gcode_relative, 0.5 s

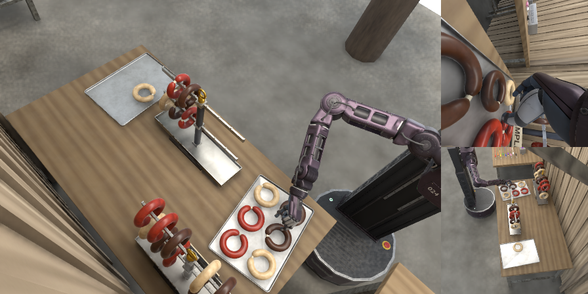R 497 -338 73, 60 -26 -75, 52 84 13, 24, tips 13 14 104, 13 64 105, 6 37 62, -8 34 55, -18 33 49. Base. Camera 979 -367 1158, -44 -26 -86, -68 73 12

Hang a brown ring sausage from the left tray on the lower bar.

G91 G1 X-0.4 Y0.6 Z-46.4
